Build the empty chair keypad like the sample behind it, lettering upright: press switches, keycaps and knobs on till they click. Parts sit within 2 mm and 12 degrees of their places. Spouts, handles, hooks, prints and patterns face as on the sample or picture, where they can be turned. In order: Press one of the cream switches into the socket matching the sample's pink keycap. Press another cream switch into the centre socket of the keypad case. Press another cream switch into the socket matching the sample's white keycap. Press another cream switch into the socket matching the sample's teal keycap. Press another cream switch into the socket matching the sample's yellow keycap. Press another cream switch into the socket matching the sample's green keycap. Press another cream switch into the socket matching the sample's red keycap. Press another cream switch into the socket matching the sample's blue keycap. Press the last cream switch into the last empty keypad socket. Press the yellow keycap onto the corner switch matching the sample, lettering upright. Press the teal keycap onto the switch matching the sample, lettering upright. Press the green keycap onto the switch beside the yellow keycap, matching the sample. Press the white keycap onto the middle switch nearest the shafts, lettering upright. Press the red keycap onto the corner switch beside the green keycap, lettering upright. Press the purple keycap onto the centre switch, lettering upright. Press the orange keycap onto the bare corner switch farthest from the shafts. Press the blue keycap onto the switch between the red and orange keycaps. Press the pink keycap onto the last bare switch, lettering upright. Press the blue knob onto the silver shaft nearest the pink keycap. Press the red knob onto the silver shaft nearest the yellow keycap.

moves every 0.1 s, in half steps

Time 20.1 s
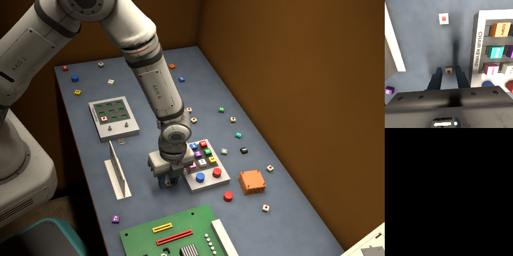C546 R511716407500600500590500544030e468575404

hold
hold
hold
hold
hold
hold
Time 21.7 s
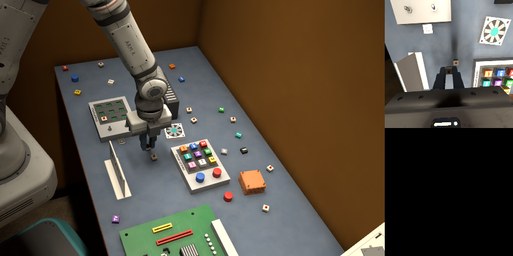C546 R493703430500600500591500542014e450564414

R441492579
R441492579
R441494579502502501500
R441498579
R441500579502502501500
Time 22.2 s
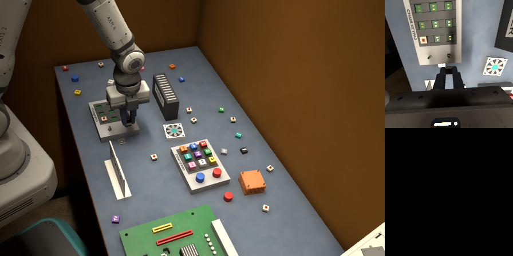C546 R477701452501600500591500541014e440562424

R441502579
R445504572502502501500
R452508565
R464514553
R475518538500502500500
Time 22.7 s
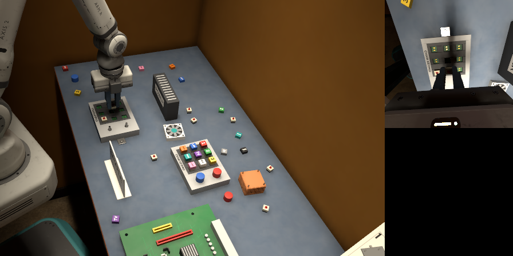C546 R465704469500600500592500540014e435563434

R486520520
R494520506
R498514499
hold
hold
hold
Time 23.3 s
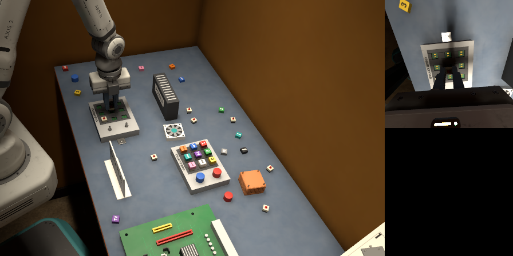C546 R463707470500600500592500539014e436566438

R502506501
R502512501
R500518500
R500520500
R500514500
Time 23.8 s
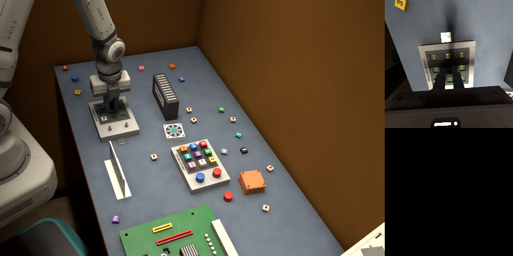C546 R463710470500600500592500539014e438568441

hold
hold
R500510500
R500514500
R500520500
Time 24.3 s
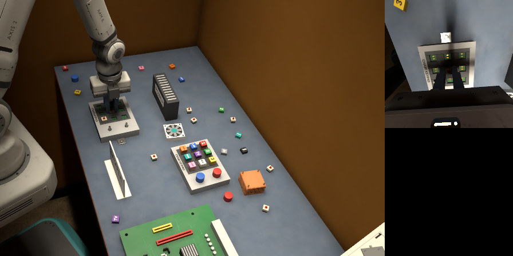C546 R463711471500600500592500539014e439568441

R500524500
hold
hold
hold
R500510500
R500500500
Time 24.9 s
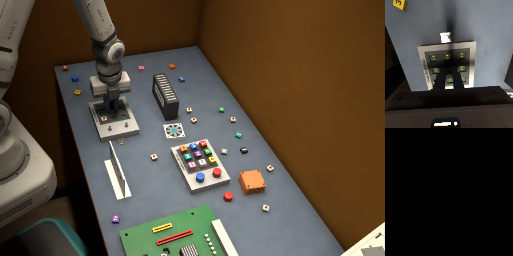C546 R463711470500600500592500539014e438568441

R498498499
hold
hold
R500498500499500502510
R500498500499500502508
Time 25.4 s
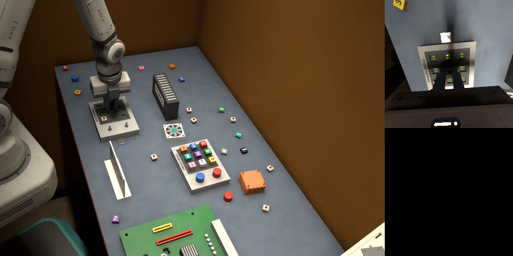C546 R463711471500600500592500539014e438568441

R500498500500500500500
R498498499
R498492499
R500480500
R510472494500502500500
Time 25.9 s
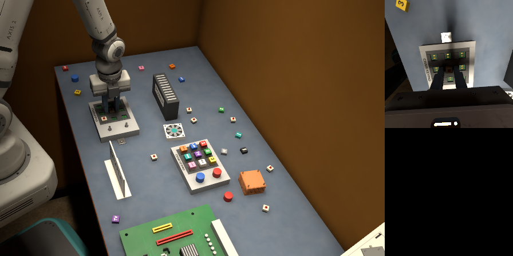C546 R463709470500600500592500539022e437567439

R525468485500506500500
R542470472500510500508
R560474461500514500500
R574480453500514500500
R585484448500514500500
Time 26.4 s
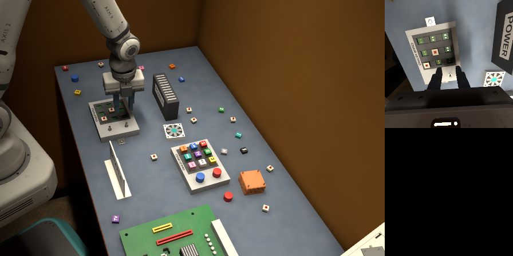C546 R476701462500600500595500530030e439564430

R587486445500514500500
R588488443498516499500
R589490444498516499500
R589494444500514500500
R589494444500514500500
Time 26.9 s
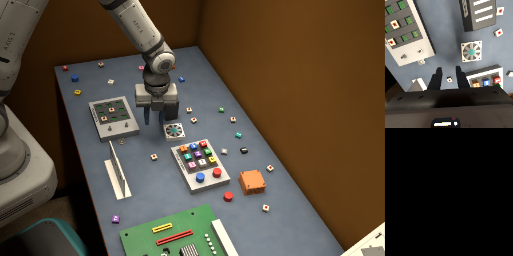C546 R500698447499600500599501517030e450566422

R589494444498514499500
R588496446498514499500
R588498443499514497500
R588500443499514497500
R589500444500514500500
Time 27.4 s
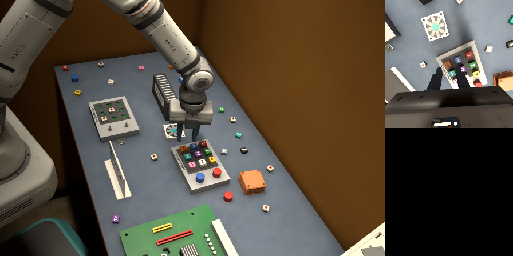C546 R524697432500600500600500503030e462572415

R589502444500516500500
R589502444498516499500
R587504445498514499500
R588506446500514500500
R589508444501514498500
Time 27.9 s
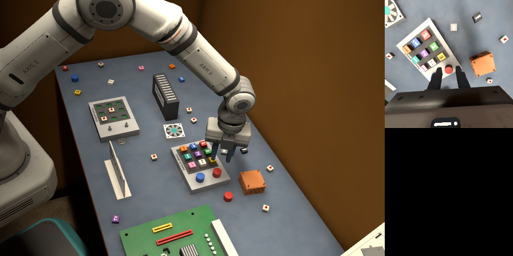C546 R548698417499600500599501489030e476583408

R588510443499514497500
R588512443498514499500
R588518446500514500500
R582522449500516500500
R572526454499516497500
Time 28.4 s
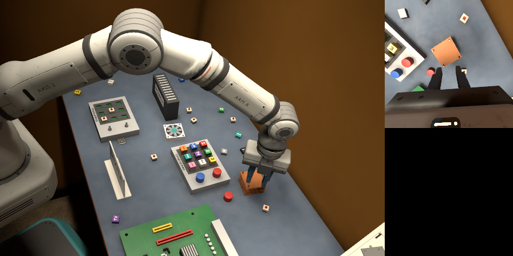C546 R572702402499600500597501476030e490601400

R554530465499512497500
R536534475498510499500
R522528487500508500500
hold
hold
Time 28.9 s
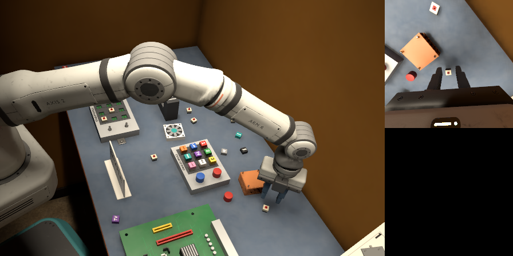C546 R581709396499600500595501468030e496614397

hold
hold
R491506483
R484512472500498500500
R488522477
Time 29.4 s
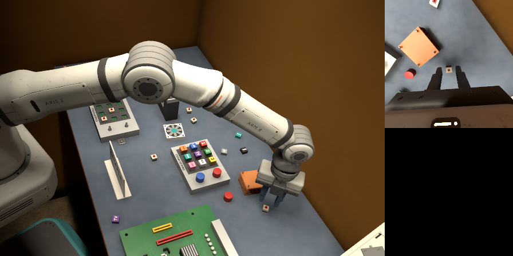C546 R579710393500600500595500468030e495613396

R496528491
R500526500
R500518500
hold
hold
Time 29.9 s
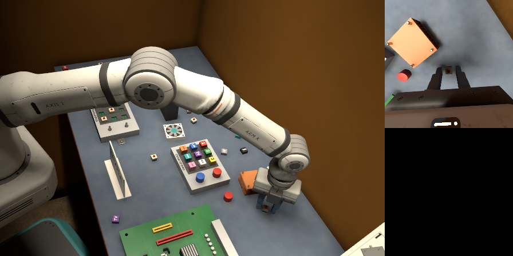C546 R579716392500600500595500469030e496615395

R499498502500500500470
hold
hold
hold
hold
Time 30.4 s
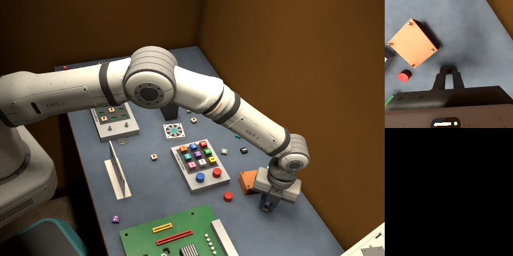C546 R579716392500600500595500469014e496615395

hold
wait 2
R501486498
R500472500
R490456506498506499500
R477450514500512500500
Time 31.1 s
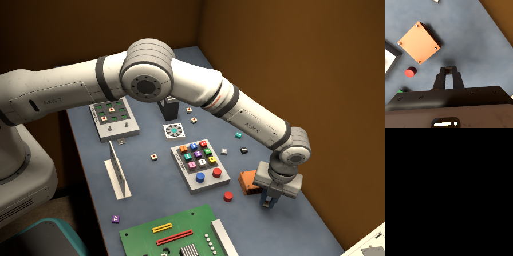C546 R577709393500600500594500466014e495611395

R458448528500514500500
R437456539500516500500
R419464550500518500500
R411472556500518500500
R410478558499518502500
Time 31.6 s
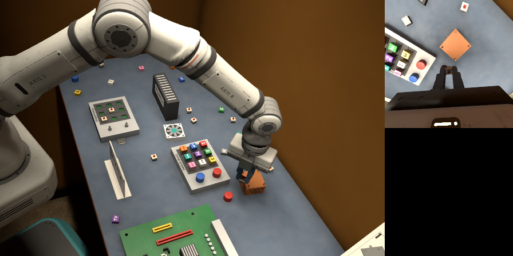C546 R558699405501600500587499451014e482590401

R410484558501518503500
R408488557502518501500
R407492559500520500500
R407494559500520500500
R409496560502518501500
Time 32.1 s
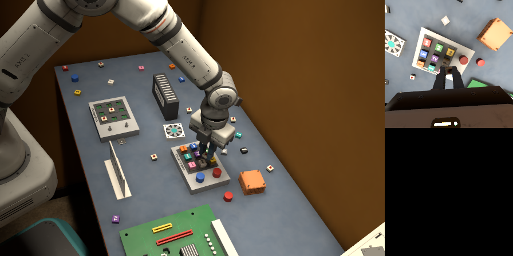C546 R533697421501600500577499437014e467576409

R408498557502516501500
R407500559499518502500
R409502560499518502500
R409502560502518501500
R408504557502518501500
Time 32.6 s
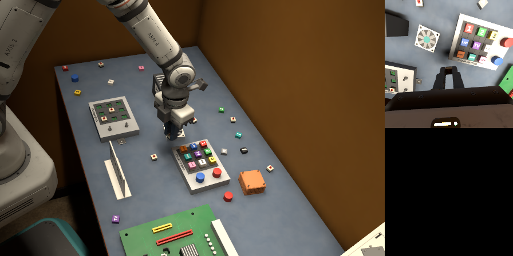C546 R508697437500600500565500424014e454567416

R408506557500518500500
R409508560500518500500
R409508560502518501500
R408510557502518501500
R411512556500518500500
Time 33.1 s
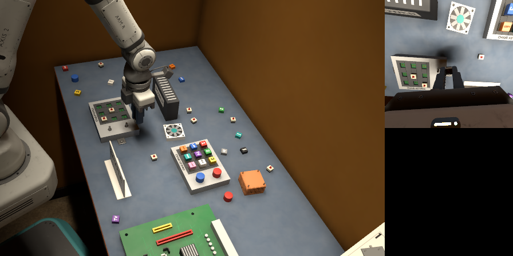C546 R483700452501600500552499414014e442563424

R417514553499518502500
R426516547501518503500
R441518537502516501500
R458520528502512501500
R477522514
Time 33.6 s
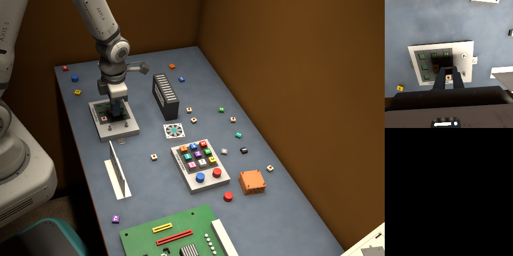C546 R467705463500600500539500408014e437563432

R492522505500502500500
R500512500
hold
hold
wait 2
R500506500
